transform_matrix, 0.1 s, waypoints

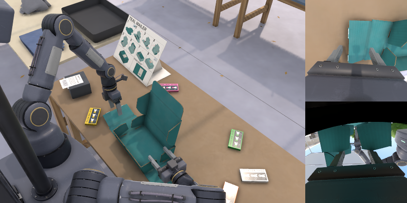R 409 -110 85, 8 100 -5, -100 9 1, 67. L 439 252 48, -2 -23 -97, -9 -97 23, 78. Base. Camera -48 -623 1098, 45 54 -71, 77 -64 0
right matrix: -0.010 -0.996 0.085 0.409 -0.046 0.085 0.995 -0.110 -0.999 0.006 -0.046 0.085; gripper: 0.067
left matrix: 0.996 -0.091 -0.018 0.439 -0.093 -0.968 -0.231 0.252 0.003 0.232 -0.973 0.048; gripper: 0.078
base: 0.000 0.000 0.000

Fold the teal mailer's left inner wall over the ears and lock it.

right matrix: -0.018 -0.996 0.084 0.408 -0.073 0.085 0.994 -0.111 -0.997 0.012 -0.074 0.073; gripper: 0.068
left matrix: 0.996 -0.091 -0.015 0.439 -0.092 -0.967 -0.239 0.233 0.007 0.239 -0.971 0.031
